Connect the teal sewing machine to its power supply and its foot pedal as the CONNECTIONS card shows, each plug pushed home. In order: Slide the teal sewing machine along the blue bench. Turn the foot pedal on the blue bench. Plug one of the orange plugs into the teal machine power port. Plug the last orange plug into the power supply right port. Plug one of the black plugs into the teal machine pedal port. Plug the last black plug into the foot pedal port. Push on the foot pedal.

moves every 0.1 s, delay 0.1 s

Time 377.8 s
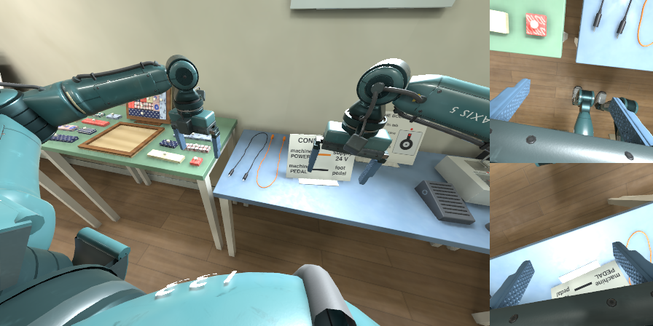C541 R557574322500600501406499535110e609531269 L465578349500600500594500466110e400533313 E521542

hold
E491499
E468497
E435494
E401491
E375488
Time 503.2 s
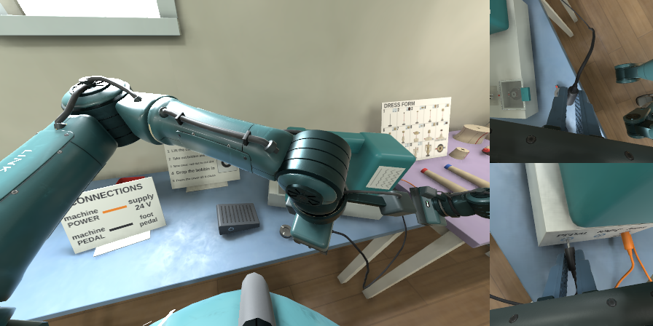C538 R628623343457574551515450585012e633554249 L538577294537590521458537417013e448524311 E503538

hold
hold
R496500501
R493499502
R492499502
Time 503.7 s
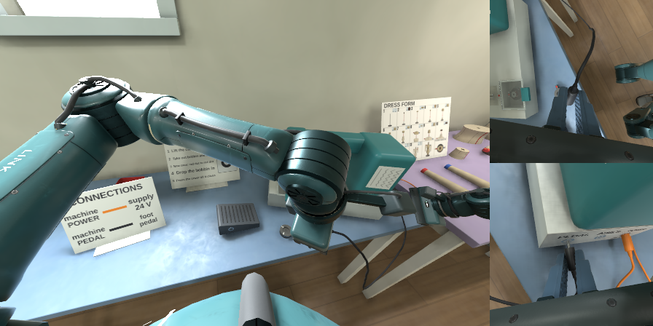C538 R628623344456574551515450585012e633554249 L538577294537590521458537417013e448524311 E503538

R491500502500499501500
hold
hold
R493500502
R491500502
R489500503500499502500
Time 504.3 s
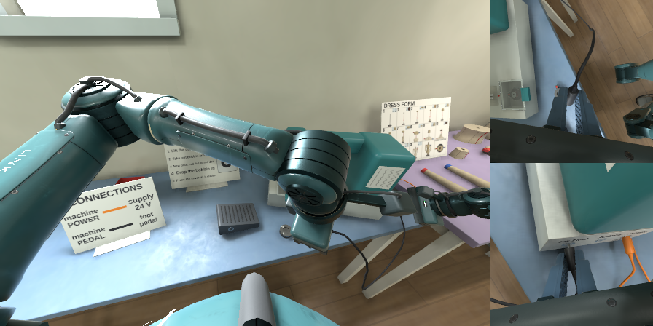C538 R627623344456574551515450585012e633554248 L538577294537590521458537417013e448524311 E503538

R487500503500498503500
R485500503
R484500504501498503500
hold
R488500503
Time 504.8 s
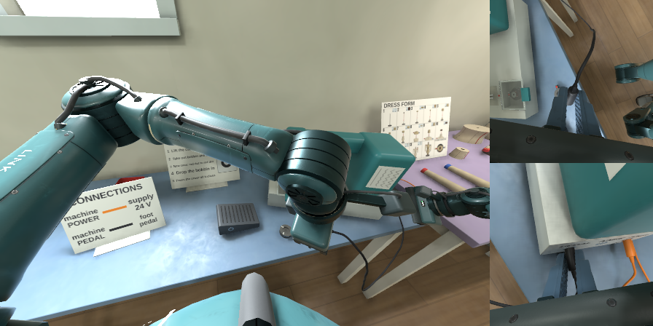C538 R625623344456574551516450585012e633554248 L538577294537590521458537417013e448524311 E503538

R493500502500498501500
R497500501500499500500
R500500501
R501500501500500500500
R501500501
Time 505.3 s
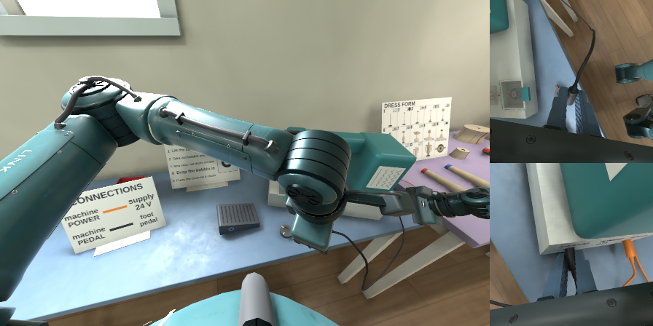C538 R626622344456574551515450585012e633554248 L538577294537590521458537417013e449524311 E503538

hold
hold
hold
R502500501500500500516
hold
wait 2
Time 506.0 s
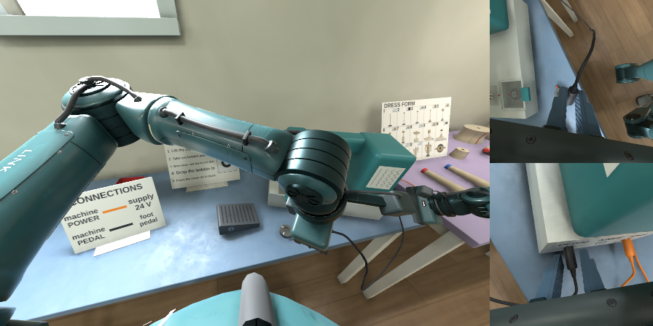C538 R626622344456574551515450585028e633554249 L538577294537590521458537417013e448524311 E503538

R501499499 L498501500500501501500
R507496496 L490509502501506504500
R515491492 L481518505502511508500
R521484490498501500500 L471528508504517512500
R523477490496502501500 L464535510506521515500e483505501
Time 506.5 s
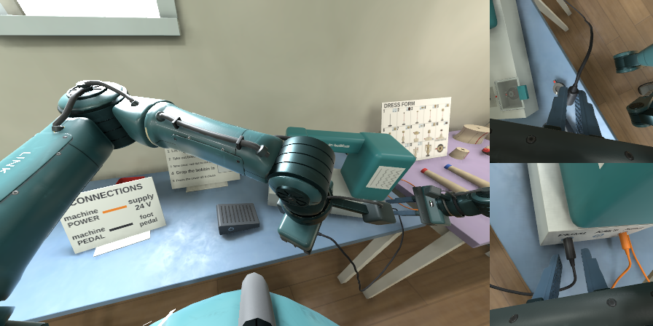C538 R630620342456574551515450586028e633553247 L533583295532593519446535423013e446526311 E503538

R522466490492504503500 L461539512508522516500e483505501
R519456489487507505495 L460540513509521516500e487504500
R511451487483509506500 L461541512510518517500
R501451487480510507490 L462541512512516517500
R491454487478512507500 L462541513513514517500
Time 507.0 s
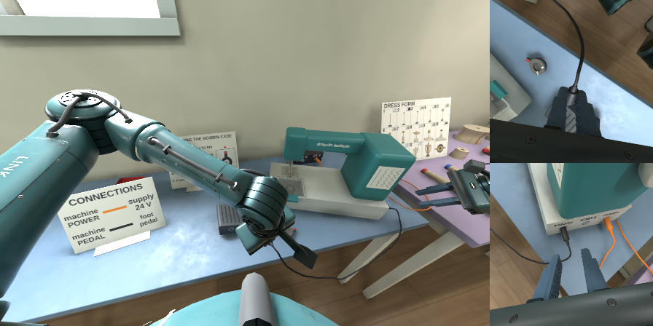C538 R639599335455580539528471592028e634548246 L512604302511596526414522454013e438529311 E503538

R481458487477513506486 L464540514513512516500
R472463488476514506500 L467537513512510515500
R465468489476514506495 L471533511510508514500
R460473489476515505500e498490508 L477526509508505511500e507507502
R455476489476516504500 L484519506506503508500
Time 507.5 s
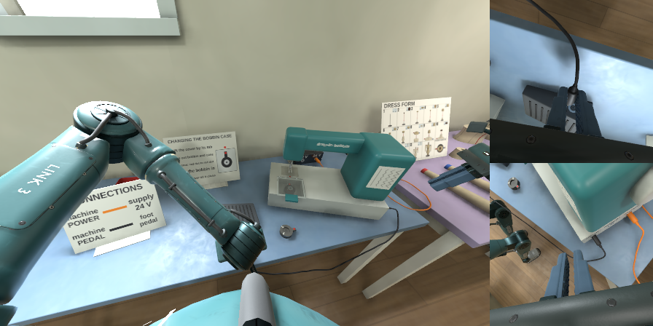C538 R626579328452586515551514585009e634543248 L494623308492589545403504475013e442534312 E503538

R451480490477517503500 L491509503503502504500
R448485491477517503491
R446489492478517503500 L500500500500500500500
R446492494480516502500
R445495495482516502500
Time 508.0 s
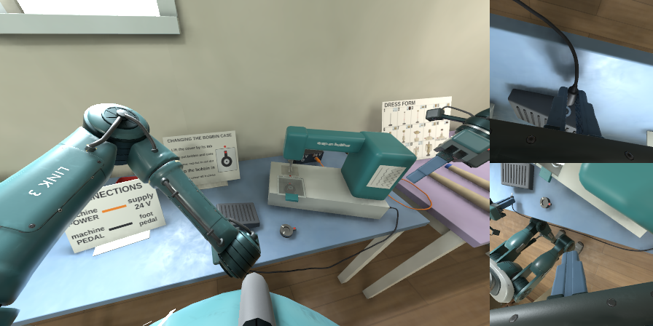C538 R599570323448585493570547554000e632539253 L491626309489587549403500477013e444535312 E503538

R445498496483517501500 L500500500
R445502497484516501500
R445505498486516501500
R446508499487516501500e493499517
R447511500488515500500e492497517
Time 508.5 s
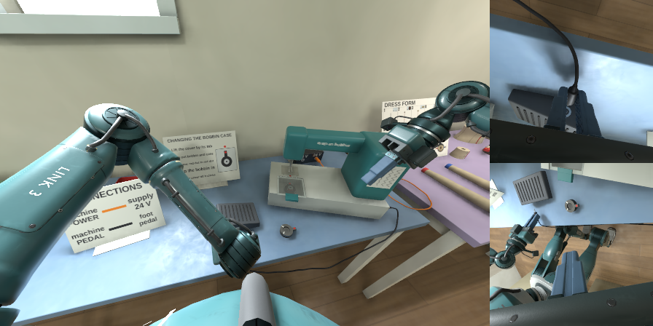C538 R570570321444581484580558516000e630539261 L491626309489587548403500477013e444535312 E503538

R447515501489515500500e491500519
R448518503490515500500
R450521504491514501500
R452524506492513500500
R453526507493512500500
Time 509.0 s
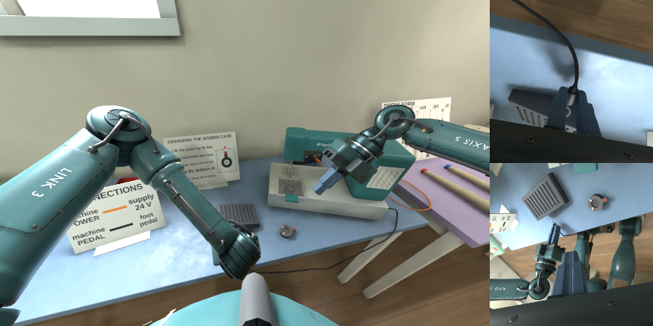C538 R543581322440578483580558483000e624541272 L491627309489587548403500477013e445536312 E503538

R454528508494511500500
R456531510496508500500
R457532512498505500500e475510527
R458532514499503500500e470511528
R459532515e467513527
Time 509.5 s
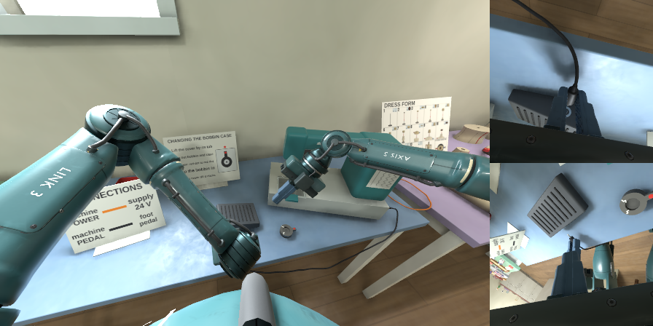C538 R519595327438577485577555467000e612545286 L491626309489587549403500477013e444535312 E503538

R458530516
R457529516
R460524515
R464519514
R471513512
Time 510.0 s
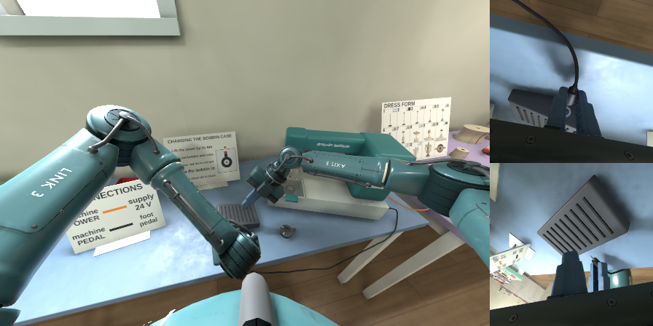C538 R497610334438577485576555466000e593554299 L491627309489587548403500477013e445536312 E503538

R479508508
R489504504
hold
R500500501
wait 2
R500500500500500501500
